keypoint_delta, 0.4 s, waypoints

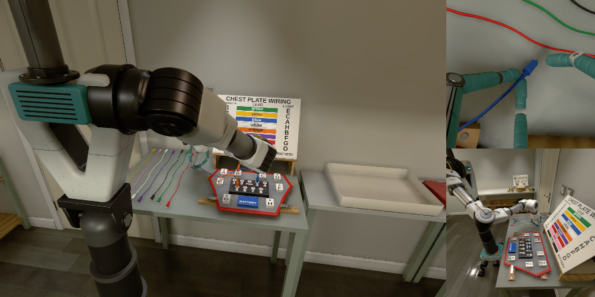R -135 669 1088, -25 92 30, 38 -20 91, 24, tips 0 -7 200, 37 21 200, -5 3 200. Base. Camera 1549, 1 46 89, 100 -2 0

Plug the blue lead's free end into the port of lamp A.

R507500491485488525483486515t500500500i500500500m500500500 B500500500
